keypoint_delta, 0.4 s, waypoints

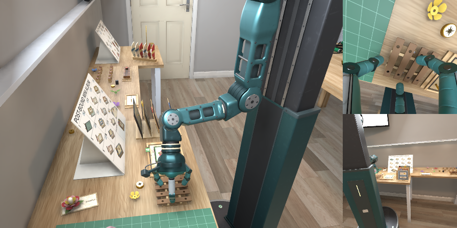R 11 659 608, 4 100 5, 0 -5 100, 76, tips 0 -46 153, 40 23 152, -40 23 153. Base. Camera 709, 1 52 86, 100 -1 0

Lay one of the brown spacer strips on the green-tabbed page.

R515509481503497494478506483t500500500i500500500m500500500 B500500500
